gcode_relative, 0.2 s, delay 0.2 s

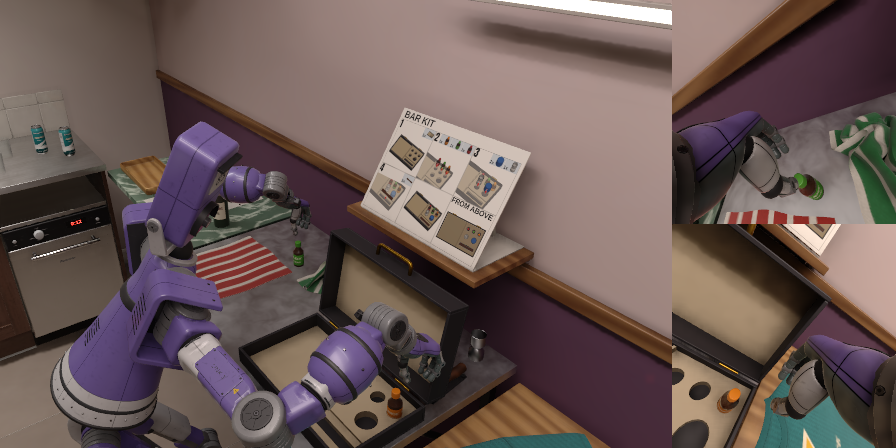R 528 -378 189, 0 0 -100, 98 20 0, 29, tips 15 25 124, 21 69 126, 4 69 125, -12 69 122. L 518 411 145, 0 0 -100, -79 -61 0, 38, tips 15 -21 124, 21 -74 126, 4 -73 125, -12 -74 122. Base. Camera 31 -1184 1077, 32 82 -48, 93 -36 0

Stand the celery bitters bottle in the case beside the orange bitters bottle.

T1 G91 G1 X0.0 Y0.0 Z0.0 A0.0 B0.0 C0.0 S28.2
T2 G91 G1 X-0.4 Y0.2 Z-7.2 A0.0 B0.0 C0.0 S38.0
